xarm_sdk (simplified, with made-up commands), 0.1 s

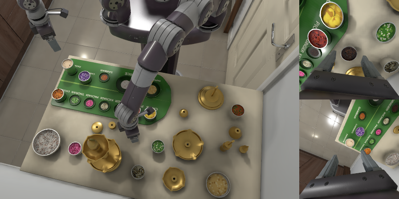R 199 -429 248, 0 -1 -100, 86 51 -1, 70. L 497 -86 65, 0 0 -100, 93 38 0, 78. Base. Camera 754 23 1007, -40 -5 -92, -9 100 -1
right.set_servo_cartesian([198.5, -428.8, 248.0, -179.6, 0.6, 120.4])
right.set_gripper_position(637)
left.set_servo_cartesian([497.5, -85.7, 64.9, -179.8, -0.1, 112.0])
left.set_gripper_position(706)
base.move(0.0, 0.0, 0.0)

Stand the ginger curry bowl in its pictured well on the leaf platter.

right.set_servo_cartesian([198.3, -428.8, 248.0, -179.6, 0.6, 120.4])
left.set_servo_cartesian([497.1, -86.0, 56.9, -179.8, 0.0, 112.0])
